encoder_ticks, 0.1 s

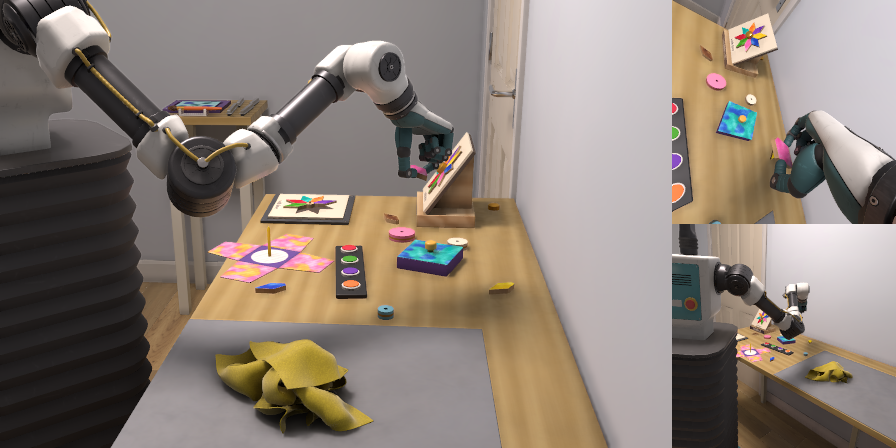R joints 24 42 99 38 -83 -6, 523 -459 199, 2 -15 -99, 99 15 0, 12, tips 18 26 106, 18 61 107, 6 44 66, -10 42 59, -22 41 54. Torso joints 388. Base. Camera -326 -1412 568, 54 77 -33, 82 -58 -1
2323,2522,3175,2485,1109,1983,12,18,26,106,18,61,107,6,44,66,-10,42,59,-22,41,54,388,0,0,2048

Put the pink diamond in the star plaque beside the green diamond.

2325,2515,3186,2476,1099,1987,10,17,26,106,18,58,106,6,44,66,-10,42,59,-21,41,54,388,-1,28,2047
